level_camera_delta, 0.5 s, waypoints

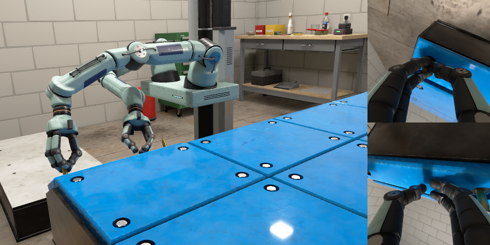R -186 446 1203, 15 56 -82, 92 22 32, 6, tips 0 -16 177, 15 11 175, -15 14 178. L -414 439 1033, 13 85 -51, 54 37 75, 0, tips 0 10 174, 15 -5 175, -15 -1 173. Camera 483, -1 28 96, 100 3 0

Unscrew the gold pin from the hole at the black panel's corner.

R507514496500498499522t500500500i500545509m500500501 L496498494488416553500t500475486i500514493m500512495
